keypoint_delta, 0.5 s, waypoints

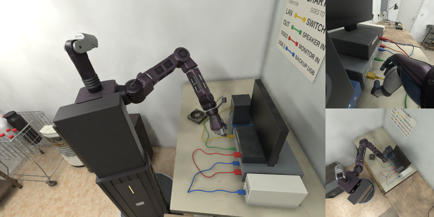R 210 693 600, 53 84 -14, -27 1 -96, 18, tips 14 18 91, 14 60 92, 5 37 62, -8 34 54, -18 33 50. Base. Camera 1632, -11 62 78, 98 18 0

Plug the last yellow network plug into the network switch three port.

R474505611499496547525495535t500500500i500500500m500500500r500500501l500500500 B500500500
